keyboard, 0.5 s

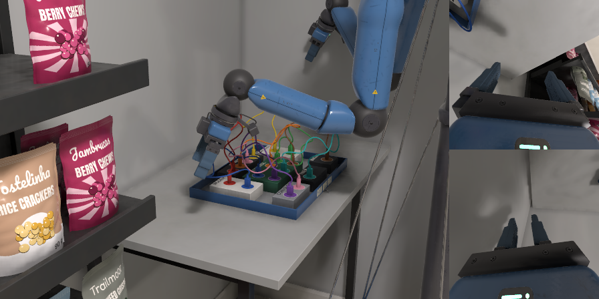R 312 356 2083, -29 85 44, -43 29 -85, 32. L -65 499 1338, -44 90 0, 9 4 -100, 94. Base. Camera 1468, 0 33 95, 100 1 0

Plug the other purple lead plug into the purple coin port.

esc
